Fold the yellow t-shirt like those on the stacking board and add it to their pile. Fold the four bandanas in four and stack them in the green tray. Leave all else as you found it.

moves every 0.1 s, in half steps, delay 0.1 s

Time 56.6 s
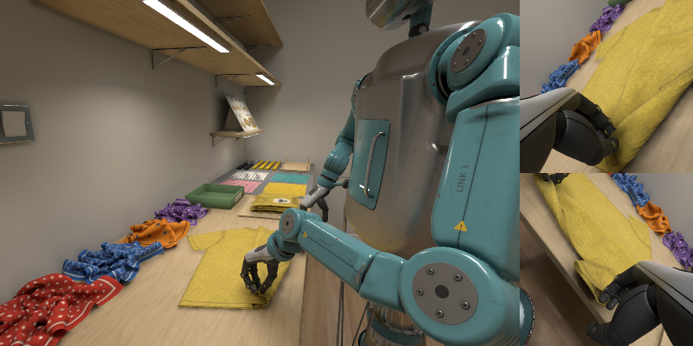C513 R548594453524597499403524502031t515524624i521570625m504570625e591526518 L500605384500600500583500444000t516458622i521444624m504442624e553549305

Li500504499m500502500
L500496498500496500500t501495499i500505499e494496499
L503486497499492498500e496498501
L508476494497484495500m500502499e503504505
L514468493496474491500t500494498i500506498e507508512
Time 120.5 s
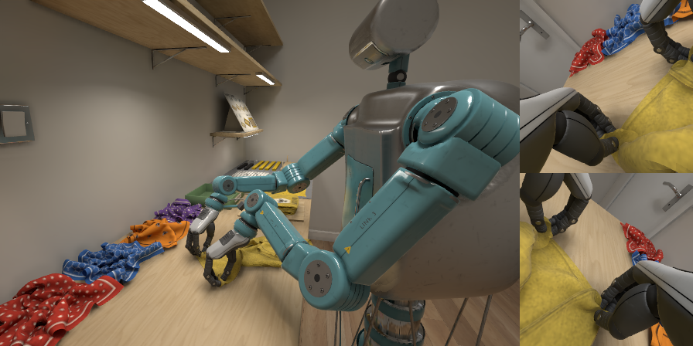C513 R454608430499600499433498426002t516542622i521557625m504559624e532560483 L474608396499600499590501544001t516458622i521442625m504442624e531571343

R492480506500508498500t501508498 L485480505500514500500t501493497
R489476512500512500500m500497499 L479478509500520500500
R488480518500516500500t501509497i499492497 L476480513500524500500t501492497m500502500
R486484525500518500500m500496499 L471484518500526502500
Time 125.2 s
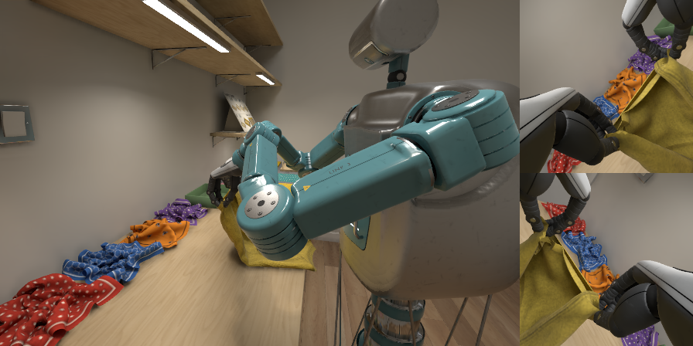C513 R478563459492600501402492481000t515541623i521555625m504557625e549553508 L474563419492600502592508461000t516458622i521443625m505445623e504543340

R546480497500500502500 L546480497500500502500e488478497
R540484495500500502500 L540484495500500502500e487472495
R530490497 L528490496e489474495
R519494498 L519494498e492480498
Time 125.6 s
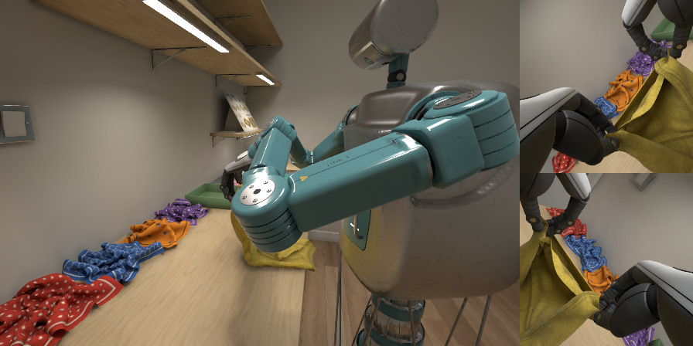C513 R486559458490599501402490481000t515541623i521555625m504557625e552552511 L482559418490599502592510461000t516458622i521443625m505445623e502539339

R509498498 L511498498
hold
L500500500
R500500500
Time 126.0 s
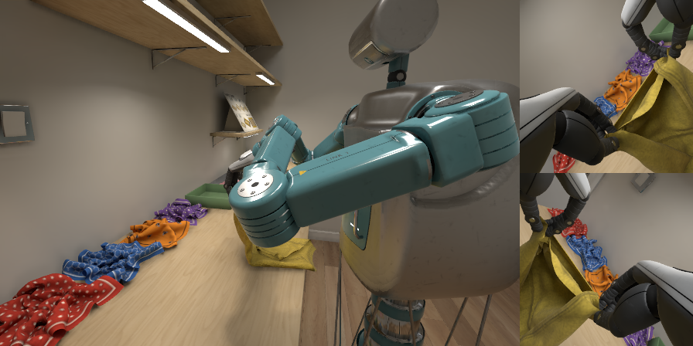C513 R489558458490599501402490481000t515541623i521555625m504557625e553552512 L485558418490599502592510461000t516458622i521443625m505445623e501536338

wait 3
R498500500 L498500500 B499500500
R496500499 L496500499 B498499500
R495500497 L495500497 B497499500
R493500496 L493500496 B497498500
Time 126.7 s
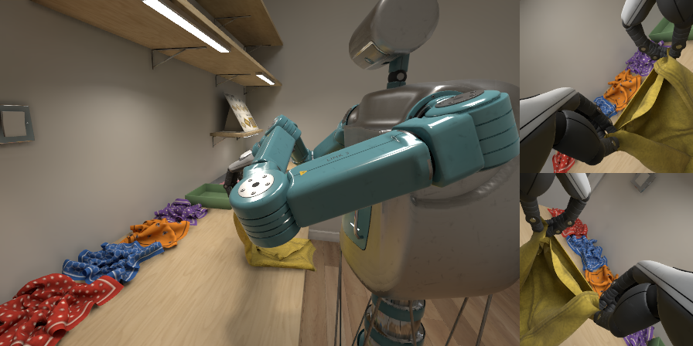C513 R489558458490599501402490481000t515541623i521555625m504557625e553552512 L485558418490600502592510461000t516458622i521443625m505445623e502536338

R491500496 L491500496 B496498499
R489500495 L489500495 B495497499
R487500495 L487498495500500502500 B494497499
R485500492500498502500 L485498492 B493497500
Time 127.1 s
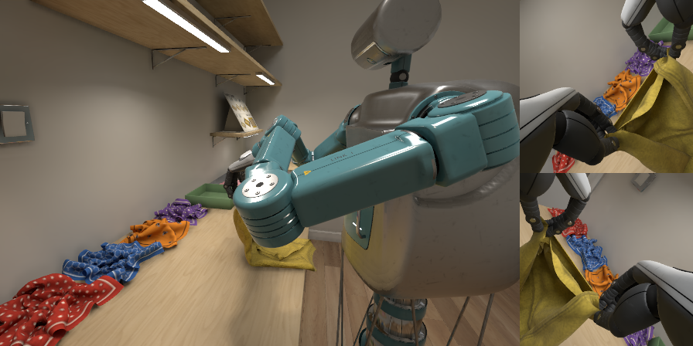C513 R489558458490599501402490481000t515541623i521555625m504557625e554552511 L485559418490600502592510461000t516458622i521443625m505445623e503536338

R483500492 L483500492 B493497500
R481498491 L484500490 B492496499
R480500491 L481500491 B491496499
R480500491 L480500491 B490495499
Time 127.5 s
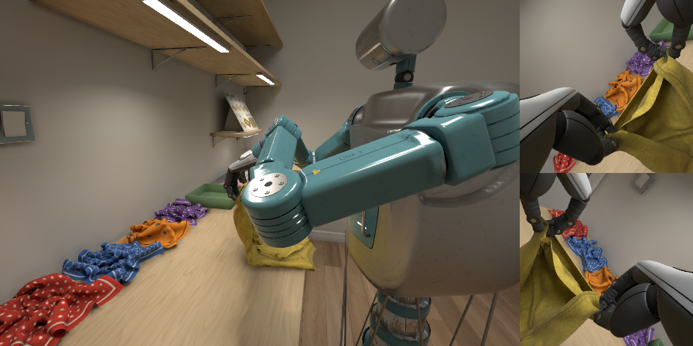C513 R489558457489599501403490480000t515541623i521555625m504557625e554553511 L485558417490599501592510461000t516458622i521443625m505445623e506536338

R478500489 L478500489 B490495499
R476500490 L476500488 B490495499
R474500488 L474500490 B489495499
R474500488 L474500488500498500500 B488494499
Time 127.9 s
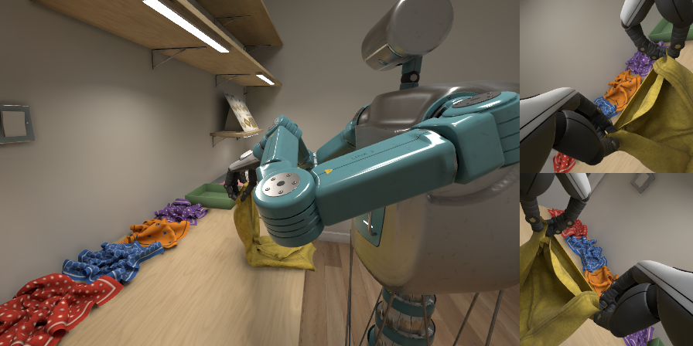C513 R489558458489599501402490481000t515541623i521555625m504557625e555553510 L485558418489599501591510461000t516458622i521443625m505445623e510535337

R474498488 L474500488 B487494499
R472500487 L472500487 B487493499
R469500484 L471500485 B487493498
R469500484500498500500 L469500484 B486493498
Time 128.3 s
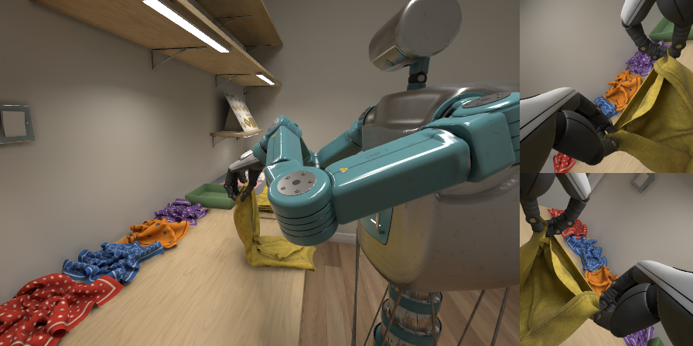C513 R489558458489599501402490481000t515541623i521555625m504557625e556553509 L485558418490599501592510461000t516458622i521443625m505445623e516535337

R468498486 L469500484 B486493499
R468500486 L471498485 B486493499
R467500484 L469500484e497490487 B485493499
R467500484 L467500484e497490487 B485493498
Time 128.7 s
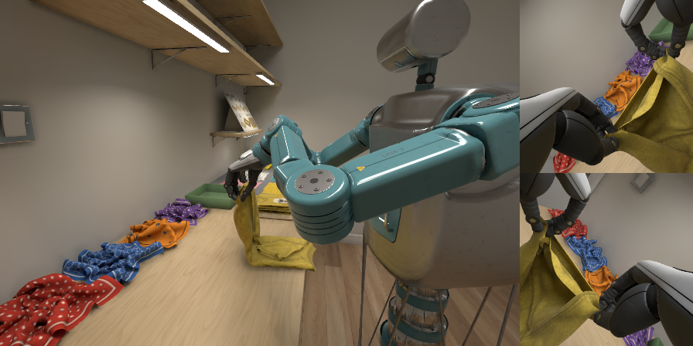C513 R489558458489599501402490481000t515541623i521555625m504557625e558553508 L485558418490599501591510461000t516458622i521443625m505445623e522534338

R467498484 L467500484500498500500e498492489 B485493498
R466500486 L466500486 B485493499
R467500484 L467500484 B485492499
R467500484 L467500482 B485492498
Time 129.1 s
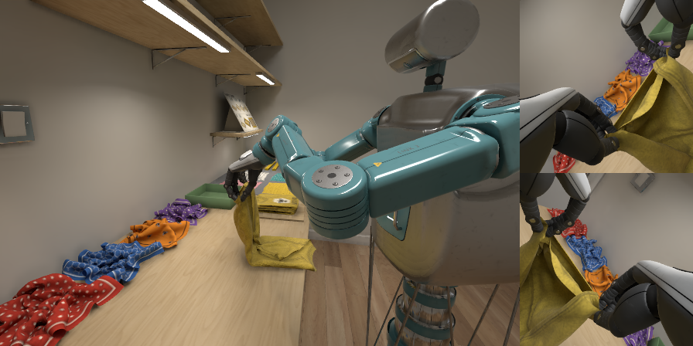C513 R489558458489599501402490481000t515541623i521555625m504557625e561552506 L485558418490599501592510461000t516458622i521443625m505445623e528532338

R465500483500498500500 L467500484 B484493498
R464500485 L465500483 B484493499
R467498484 L467500484 B485493499
R467500484500500502500 L466500486 B485492499
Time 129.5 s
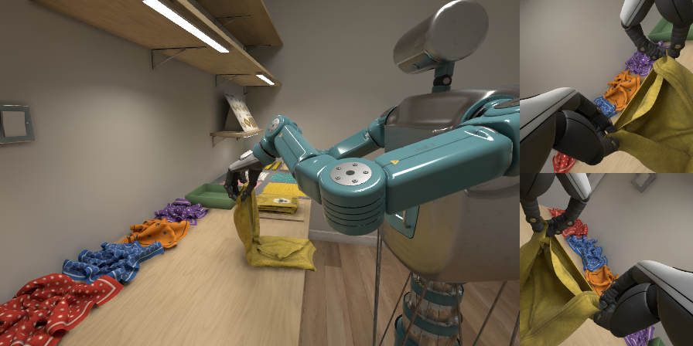C513 R489558457490599501402490481000t515541623i521555625m504557625e563550504 L485558417490599501591510461000t516458622i521443625m505445623e535531340

R467500484 L466500486500498500500 B485492498
R469500484 L469498484 B485493498
R468498486 L469500484 B486493499
R467500484500498500500 L469500484 B486493499
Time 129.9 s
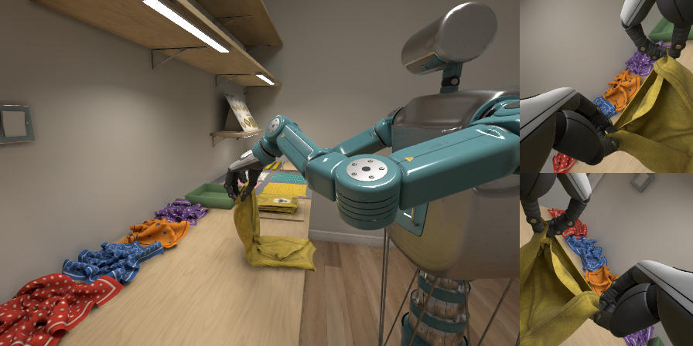C513 R489558458489599501402490481000t515541623i521555625m504557625e567548503 L485558418490599501592510461000t516458622i521443625m505445623e541530342

R468500486 L470500487 B486493499
R472500487 L473500485 B487494498
R472500487 L473500485 B487494499
R470500487 L470500487 B488494499
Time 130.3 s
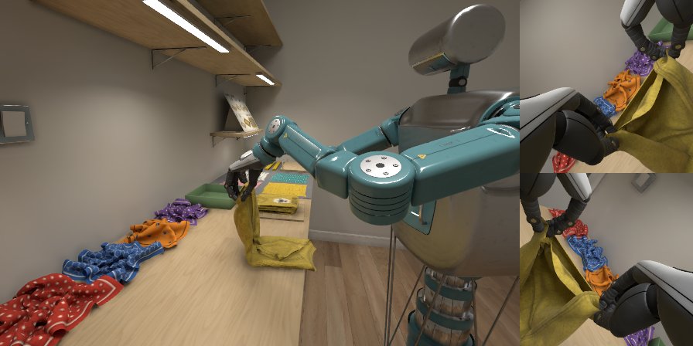C513 R490558458490599501402490481000t515541623i521555625m504557625e570546501 L485558418490599501591510461000t516458622i521443625m505445623e547530345

R474500488 L474500490 B488494499
R474498488 L476500488500498502500 B489495499
R476500488 L478500489 B489495499
R478500489 L478498489 B490495499
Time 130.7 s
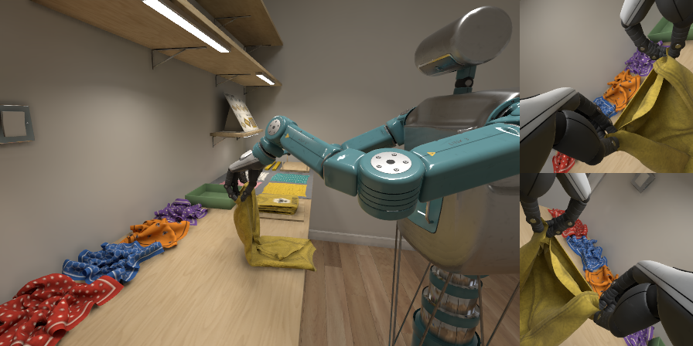C513 R489558458490599501402490481000t515541623i521555625m504557625e572543499 L485558418490599501591510461000t516458622i521443625m505445623e552529348

R480500491 L480500491 B491495499
R481500493 L481500491 B492496499
R481500491 L483500492 B492496499
R483500492 L483500492 B492496499
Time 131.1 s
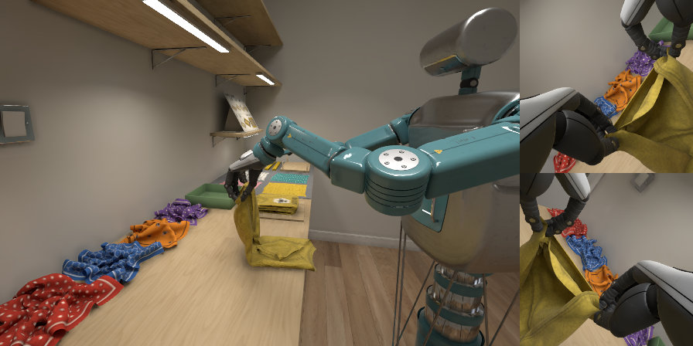C513 R489558458489599501402490481000t515541623i521555625m504557625e574541498 L485558418489599501591510461000t516458622i521443625m505445623e555528350

R487500493 L487500495 B493497499
R487500495500498502500 L487500495 B495498500
R487500493 L489500493 B496498500
R491500496 L489500493 B496498500
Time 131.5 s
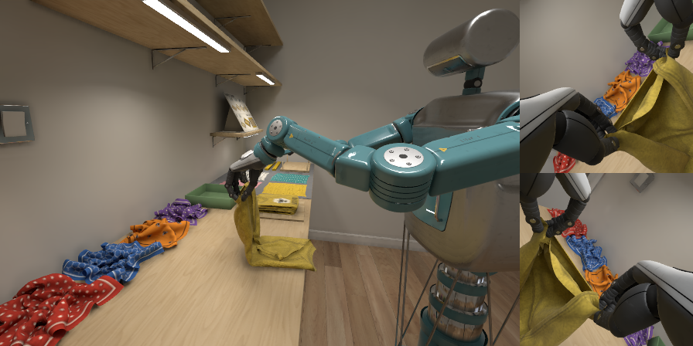C513 R489558458489599501402489481000t515541623i521555625m504557625e576539497 L485558418489599501591510461000t516458622i521443625m505445623e558527352

R494500499 L494500499 B496498499
R496500499 L496500499
R497500497 L497500497 B499499500
hold
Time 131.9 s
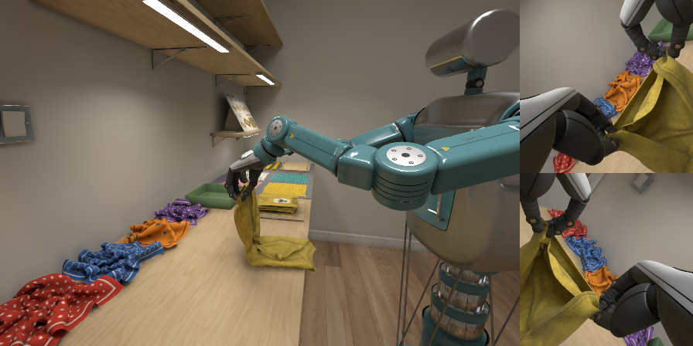C513 R490558458489599501402489481000t515541623i521555625m504557625e577538496 L486558418489599501591510460000t516458622i521443625m505445623e559527353

hold
hold
R500500500500500498500
hold
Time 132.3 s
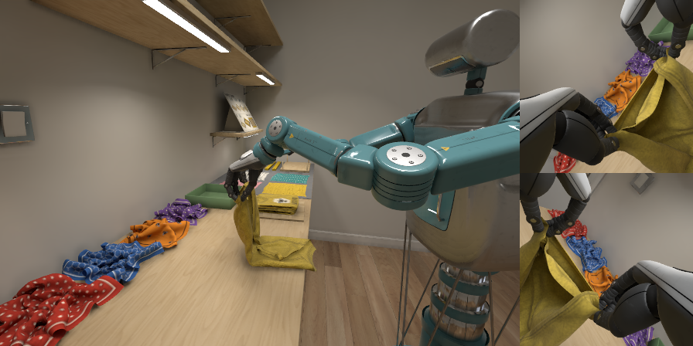C513 R489558458489599501402489481000t515541623i521555625m504557625e577538496 L485558418489599501591510461000t516458622i521443625m505445623e560527353

hold
hold
hold
R506500499 L506500499
R515500499500500502500 L515500499500500502500
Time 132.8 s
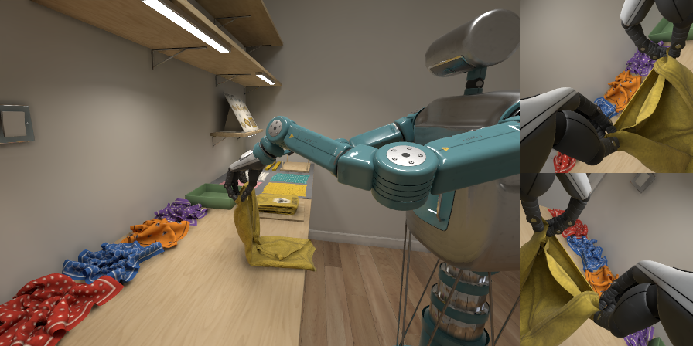C513 R489558458490599501402490481000t515541623i521555625m504557625e577538496 L485558418489599501591510461000t516458622i521443625m505445623e560527353

R525502498501500504500 L525500498501500504500
R534502496501500506500 L533500498501500506500
R542504496501500506500 L542502496501500506500
R547504495500500508500 L548506495500500508500
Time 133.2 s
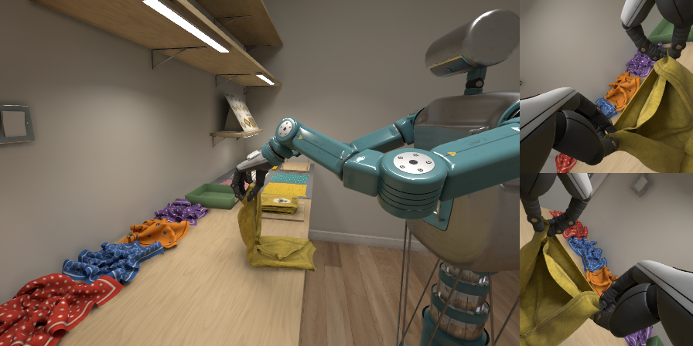C513 R495558457486599501403486481000t515541623i521555625m504557625e580542499 L491558417486599501591514461000t516458622i521443625m505445623e561529349

R551506494502500509500 L552506496500500508500
R553506492502500509500 L552506496500498508500
R553508494501500506500 L552508496502498509500
R550510496500500508500 L552510496502500509500
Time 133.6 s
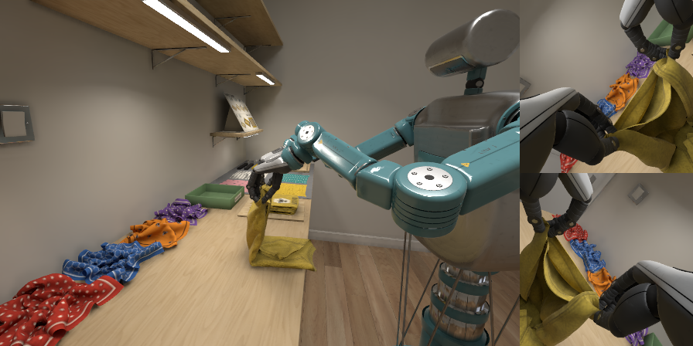C513 R505559456479598502404480481000t515541623i521555625m504557625e586549503 L501559416479598502590520462000t516458622i521443625m505445623e564533342

R550512496502500509500 L551510494500500508500
R551514494502500511500 L551512494500500508500e516514475
R549516493502500511500 L550516496502500511500e518516476
R548520495502500511500 L548522495502500511500
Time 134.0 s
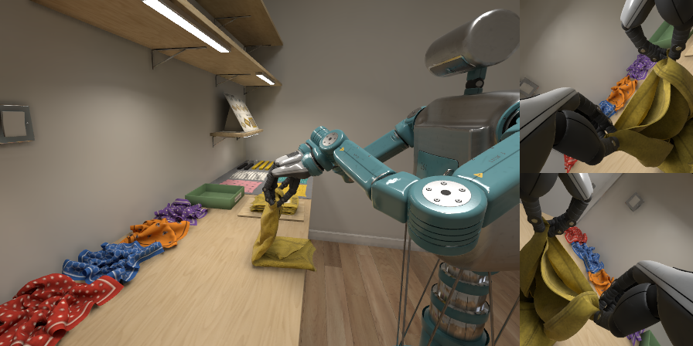C513 R516562455472596503406473480000t515541623i521555625m504557625e593556507 L512562415473596503589526462000t516458622i521443625m505445623e568538337

R547524495502500511500 L546524497502500511500
R544528496502500511500 L544528496500500510500
R544530496502500511500 L544530496500500510500
R544532496500500510500 L542532496502500511500
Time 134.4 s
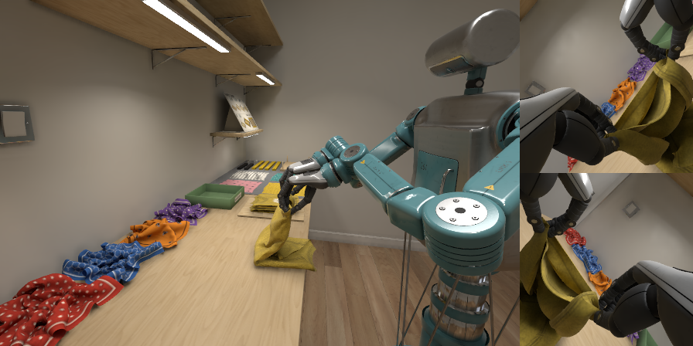C513 R524566454465594504408467480000t515541623i521555625m504557625e601562510 L520566415466594503586533462000t516458622i521443625m505445623e572543333

R542532496502500511500 L542532496501500513500
R540534495502500511500e545520517 L542534496501500513500
R538536497501500513500 L540536495501500513500
R538538497501500513500 L538538497501500513500e528524488
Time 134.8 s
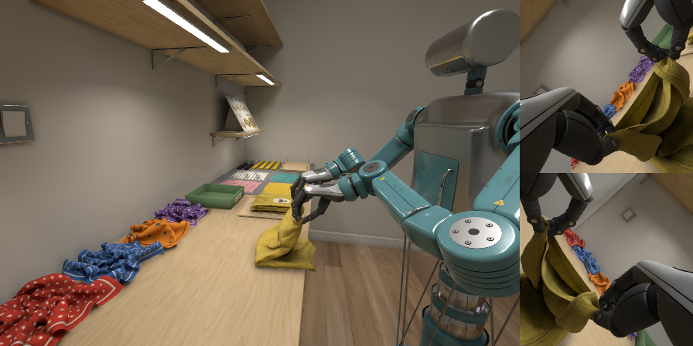C513 R534574453457590504411459480000t515541623i521556625m504557625e611567513 L530574413457590504583542463000t516458622i521443625m505445623e578549330

R536540496501500513500 L535540498501500513500
R534540496501500513500 L533542498501500513500
R531544497501500513500 L531542497501500513500
R530544497503500513500 L530544497501500513500
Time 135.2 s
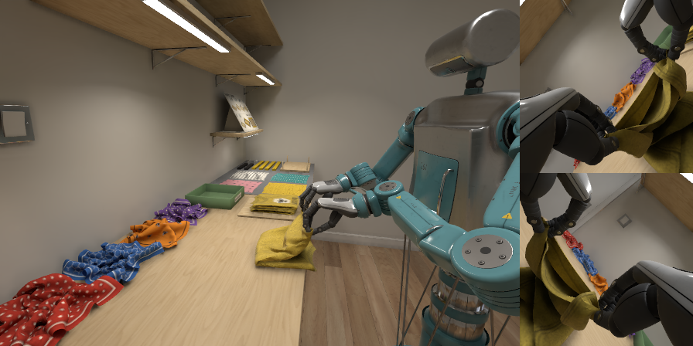C513 R541582452449586505416451479000t515541623i521556625m504557625e622571515 L537582413448586505579550463000t516458622i521443625m505445623e585555328

R528546496503500513500 L528546496501500513500
R525548498501500515500 L524548495501500513500e528522496
R523548497501500515500 L521548497501500515500e525520500
R521548499501500513500 L521548499501500513500e526520502
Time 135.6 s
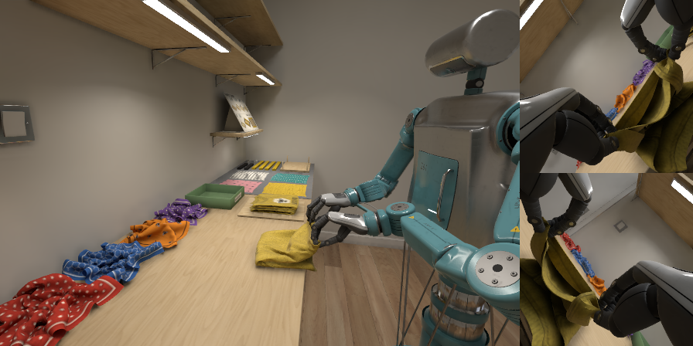C513 R545590452441581506420444479000t515541623i521555625m504557625e633574516 L541590412442581506574556463000t516458622i521443625m505444623e591560327

R517542498502498511500 L519544498502500511500e524518504
R515538497502498509500 L515538499500500508500
R509530498501500506500 L508528500501500506500
R504518499 L506518499501500504500
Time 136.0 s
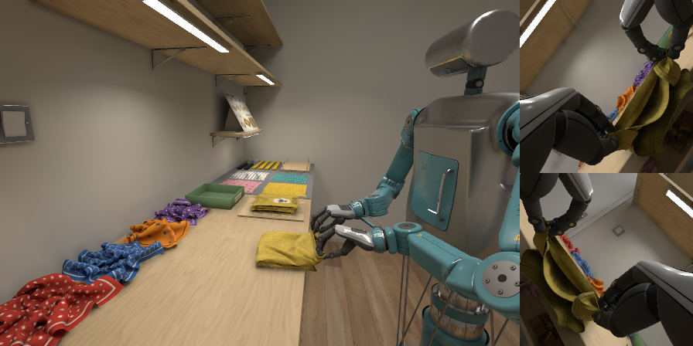C513 R549599451435575506426437477000t515541623i521555625m504557625e640575515 L545599412435575506569563464000t516458622i521443625m505444623e596564327

R502508500500500502500 L504510499
hold
hold
hold
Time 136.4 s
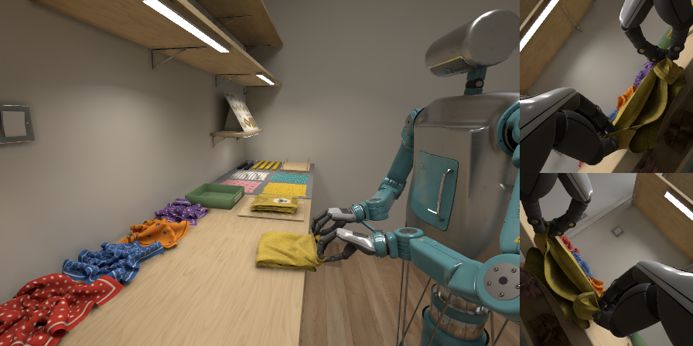C513 R549601451434574506426436478000t515541623i521555625m504557625e641575514 L546601412434575507568564464000t516458622i521443625m505444623e598565328

R500500500
hold
R498502501 L496502501
R491508502 L492508500
R489510502 L489510502
R494506501
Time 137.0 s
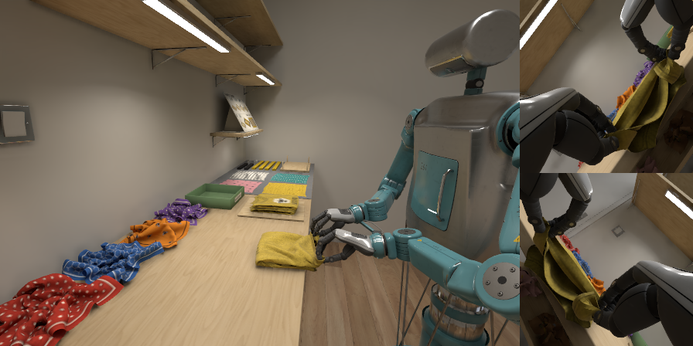C513 R548602451434574506426436478000t515541623i521555625m504557625e641576514 L545602412434575506568564464000t516458622i521443625m505444623e597565328

hold
L500500500
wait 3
Lm500502500
Rt501506497i500495497m500499499 Lt500496499i499505498m500498501
Rt500492501i500508500m500509501 Lt499510501i500493500m500489501
Rt500478502i500518501m500518501 Lt499523502i500482500m500482501
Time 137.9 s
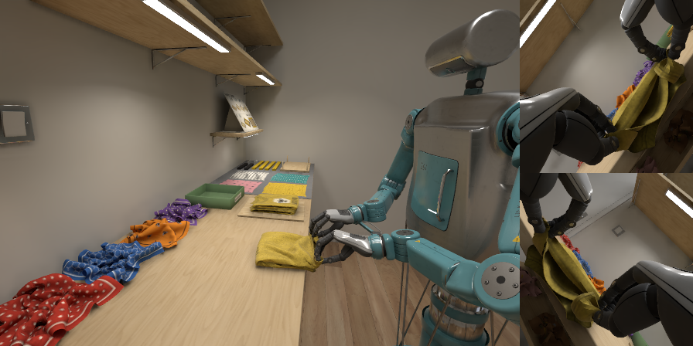C513 R548603451434574506426436478000t515541623i521556625m504557625e641576514 L544603412434575506568564464000t516458622i521443625m504444624e597565328

Rt500475502i500521501m500515501 Lt499526502i500480501m500486501
Rm500513500 Lm500487500
Lt500509500m500493500
hold
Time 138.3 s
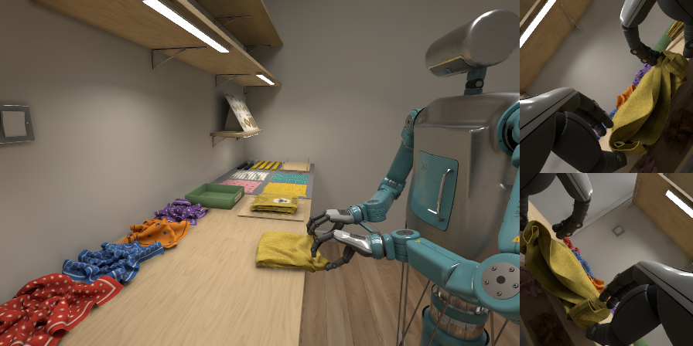C513 R548603451434574506426436478041t515519625i521575626m504574625e641576514 L544603412434575506568564464041t515482624i521424626m504427625e597565328

hold
hold
hold
hold
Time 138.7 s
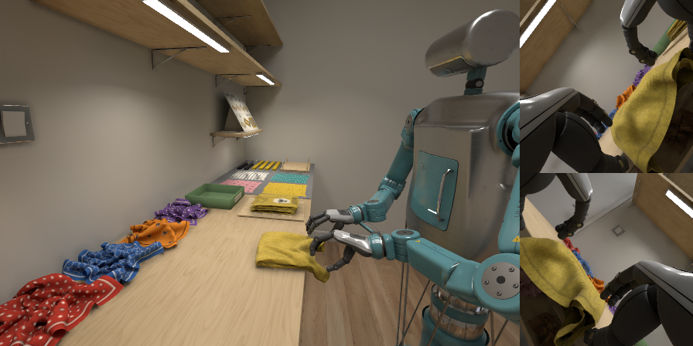C513 R548603451434574506426436478047t515516624i521577626m504578625e641576514 L544603412434575506568564464047t515484624i521422626m504423625e597565328

hold
L500498500
R500496500 L500496500
L500496500
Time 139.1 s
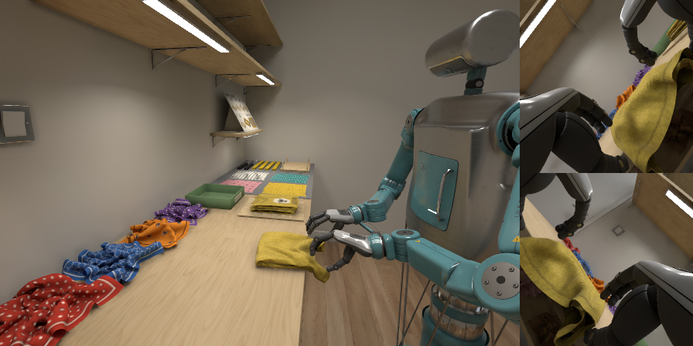C513 R548603451434574506426436478047t515516624i521577626m504578625e641576514 L544602412434575507568564464047t515484624i521422626m504423625e597565328

R500494500 L500496500
L500496500
R500496500 L500494500
R500496500
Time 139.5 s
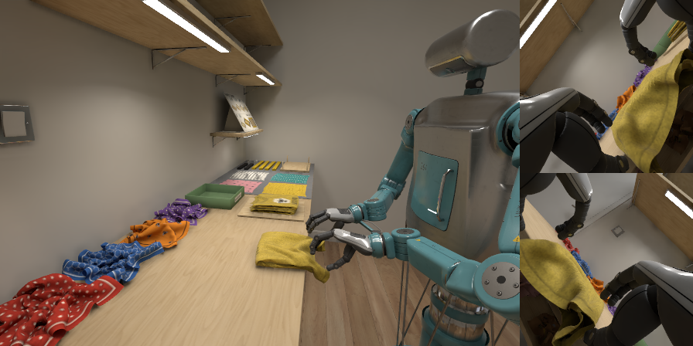C513 R548601451434574506426436478047t515516624i521577626m504578625e641576514 L544602412434575507568564464047t515484624i521422626m504423625e597565328

R500494500 L500496500
R500494500 L500494500
R500494500 L500494500
R502492500e495496505 L504492499
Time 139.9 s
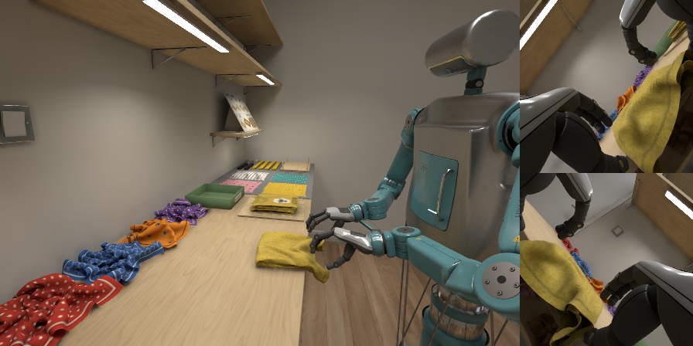C513 R548600451434574506426436478047t515516624i521577626m504578625e640575514 L544600412434575506568564464047t515484624i521422626m504423625e597565328

R508488500e499496506 L509488498
R515480499e503496507 L513480497
R515470497 L515468497
R509460498 L510460500
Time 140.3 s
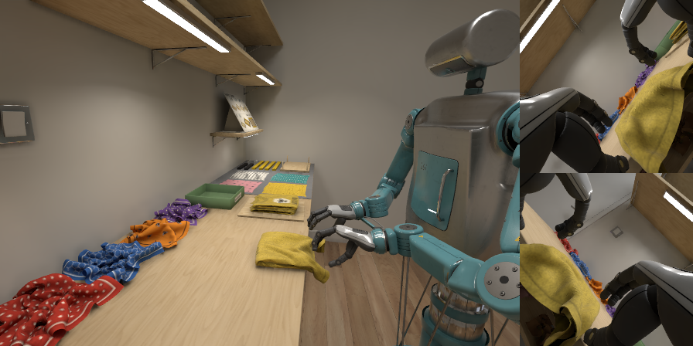C513 R550598451434574506426436478047t515516624i521577626m504578625e640575515 L546598412434575506568564464047t515484624i521422626m504423625e597564327

R502456500 L502456500e486490497
R496462501 L496462501
R494474501 L494474501
R496484499 L496484501
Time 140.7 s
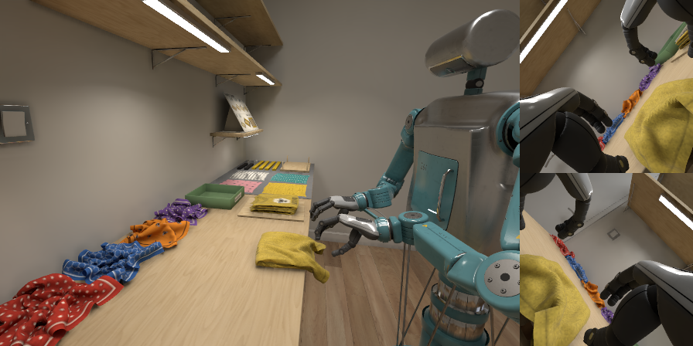C513 R550590451434575506426436478047t515516624i521577626m504578625e639574516 L547589412434575507568564464047t515484624i521422626m504423625e595563326

hold
hold
hold
hold
R504502501498500501500t500497500i500504500m500503500 L502504499502502500500t500503500i500496499m500496500
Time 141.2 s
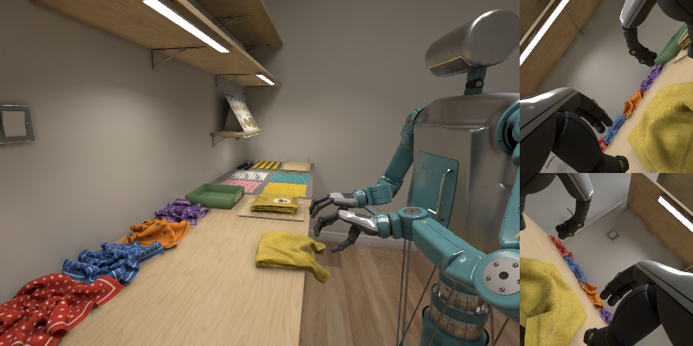C513 R550588451434574506426436478047t515516624i521577626m504578625e639574516 L546587412434575506568564464047t515484624i521422626m504423625e595562326

R508506502495498503500t500491500i500509500m500509500 L505506497505502503500t500509500i500491499m500490500
R514510503493496504500t500486500i500514500m500514500 L507510496509504504500t500514500i500486500m500486500
R518516502490494506500t500483500i500517500m500517500 L509516496512506503500t500517500i500483500m500483500
R522522501486494507500t500485500i500513500m500514500 L512522495516506504500t500515500i500489500m500486500
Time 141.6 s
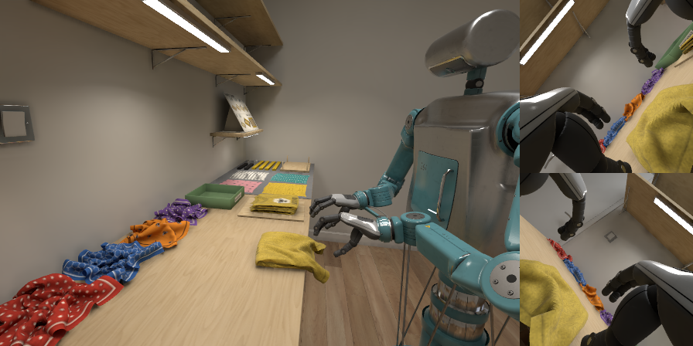C513 R552589451432573502428434479068t515506625i521589626m504589625e641574517 L547589412432573511566567466069t515495624i521411625m504411625e596562325

R524526504484492508500i500508500 L514526493517508506500i500492500
R522530503481492510500 L516530494519508507500t500504500
R519532505481492510500e524490512 L514534493519508507500
R516536504483492510500 L510536494519508507500
